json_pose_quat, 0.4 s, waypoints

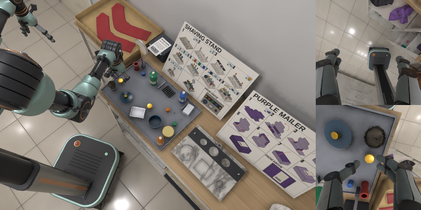R 463 -201 59, 0 0 -100, 21 98 0, 38, tips 0 -28 145, 12 27 146, -12 27 146. L 491 231 189, 0 0 -100, 0 -100 0, 126, tips 0 75 145, 12 -74 147, -12 -74 147. Base. Camera -39 -587 1032, 39 14 -91, 33 -95 0
{"right": {"position": [0.463, -0.201, 0.059], "rotation": [0.001, -0.107, -0.994, -0.001], "gripper": 0.038, "thumb": [0.000, -0.028, 0.145], "index": [0.012, 0.027, 0.146], "middle": [-0.012, 0.027, 0.146]}, "left": {"position": [0.491, 0.231, 0.189], "rotation": [0.000, 1.000, 0.000, -0.001], "gripper": 0.126, "thumb": [0.000, 0.075, 0.145], "index": [0.012, -0.074, 0.147], "middle": [-0.012, -0.074, 0.147]}, "base": [0.000, 0.000, 0.000]}

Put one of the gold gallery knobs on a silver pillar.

{"right": {"position": [0.464, -0.199, 0.035], "rotation": [0.000, -0.107, -0.994, -0.001], "thumb": [0.000, -0.029, 0.145]}}
